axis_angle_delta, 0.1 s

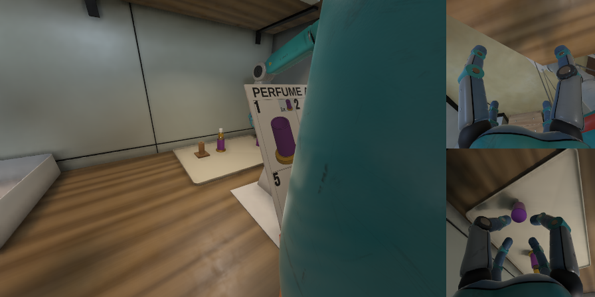R 313 -722 99, -1 0 -100, 23 97 0, 46, tips 0 -29 123, 30 0 123, 0 29 123, -29 0 123. L 335 105 165, 0 0 -100, 0 -100 0, 126, tips 0 73 123, 73 0 123, 0 -73 123, -73 0 123. Base. Head -60 23. Camera 123 -80 263, 47 -79 -39, -86 -51 0

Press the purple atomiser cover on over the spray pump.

right position: -0.6 -0.7 -1.8; rotation: -0.95 0.32 0.00 0.2; gripper: 4.5; thumb: 0.0 0.0 0.0; index: 0.0 0.0 0.0; middle: 0.0 0.0 0.0; ring: 0.0 0.0 0.0
left position: 0.0 0.0 0.0
base: 0.0 0.0 0.0
head: 0.1 0.0
